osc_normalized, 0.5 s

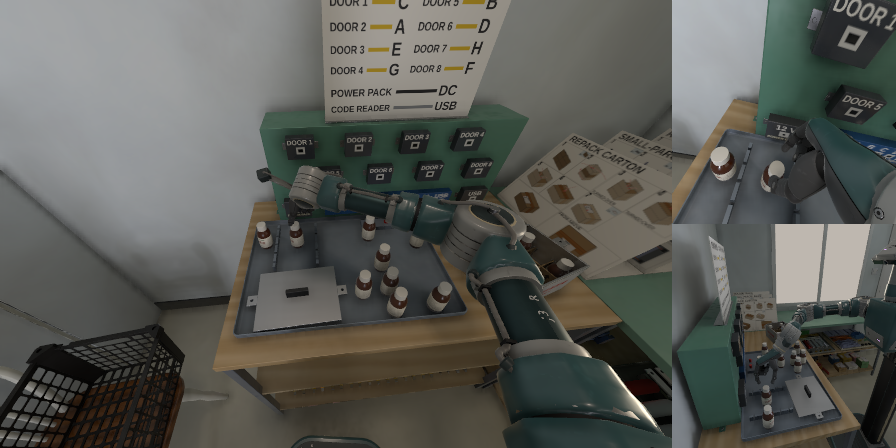R 636 149 134, 2 37 -93, 100 -8 -1, 25, tips 15 19 124, 15 74 126, 7 44 74, -10 40 66, -22 39 60. Base. Camera 137 2 578, 72 3 -69, 4 -100 0

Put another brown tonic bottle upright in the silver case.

[-0.006, 0.001, -0.192, 0.002, -0.010, 0.000, 0.68, -0.006, 0.041, 0.003, 0.001, -0.050, 0.000, 0.000, 0.000, 0.000, 0.000, 0.000, 0.000, 0.000, 0.000, 0.000, 0.000, 0.000, 0.000]
